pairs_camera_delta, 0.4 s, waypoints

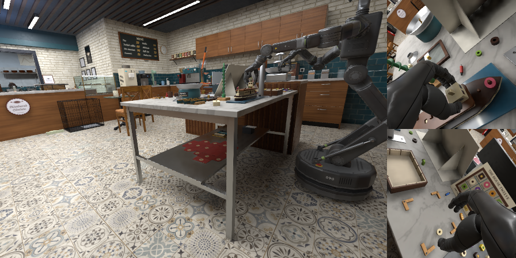R 887 -571 1610, 4 96 27, -99 2 10, 65, tips 15 6 124, 24 87 125, 6 87 126, -10 40 66, -22 39 59. L 406 -325 1173, 5 96 26, 72 15 -68, 29, tips 15 -21 125, 23 -66 126, 6 -65 126, -10 -43 56, -22 -42 51. Base. Camera 934, -4 -96 -27

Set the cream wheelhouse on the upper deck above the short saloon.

R: position x=+0 y=+0 z=+0 rotation rx=-0.1 ry=+0.0 rz=+0.1 grip=-1 thumb thumb_x=+0 thumb_y=+0 thumb_z=+0 index index_x=+0 index_y=+0 index_z=+0 middle middle_x=+0 middle_y=+0 middle_z=+0 ring ring_x=+0 ring_y=+0 ring_z=+0 little little_x=+1 little_y=+0 little_z=-1 | L: position x=-2 y=+5 z=-1 rotation rx=+0.3 ry=-0.1 rz=+0.3 grip=-15 thumb thumb_x=+1 thumb_y=-13 thumb_z=-3 index index_x=-1 index_y=+6 index_z=-1 middle middle_x=+0 middle_y=+7 middle_z=-2 ring ring_x=+0 ring_y=+0 ring_z=+0 little little_x=+0 little_y=+0 little_z=+0 | base forward=+0 left=+0 turn_left=+0.0
